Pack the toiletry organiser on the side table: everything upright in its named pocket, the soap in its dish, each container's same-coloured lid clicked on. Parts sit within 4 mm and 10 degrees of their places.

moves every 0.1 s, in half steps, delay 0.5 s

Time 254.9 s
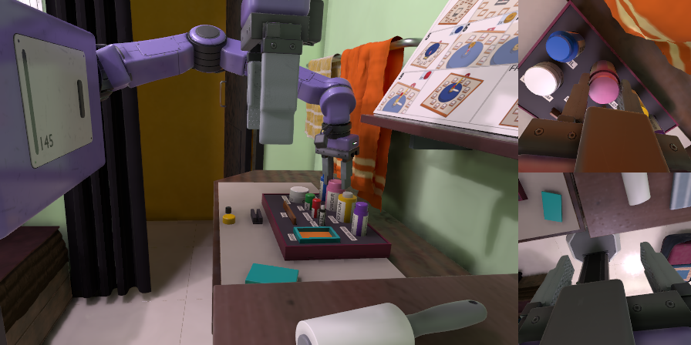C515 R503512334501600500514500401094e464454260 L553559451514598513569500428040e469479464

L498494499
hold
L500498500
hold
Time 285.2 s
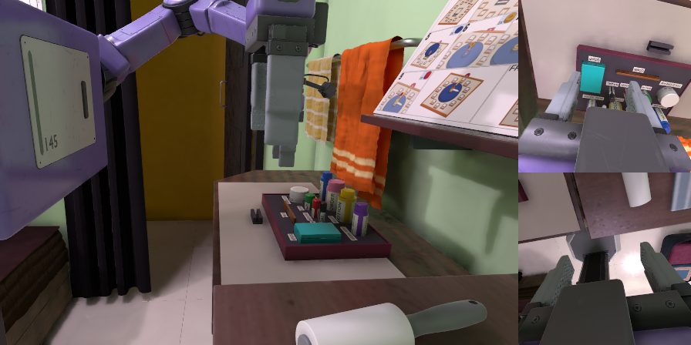C515 R504512334500600500514500401094e464454261 L514536410500600500488500599064e456457465

hold
hold
hold
hold
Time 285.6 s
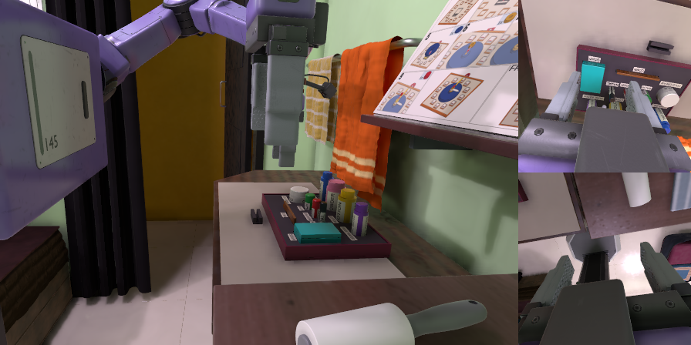C515 R504513334500600500514500401094e464454261 L514536410500600500488500599064e456457465

done
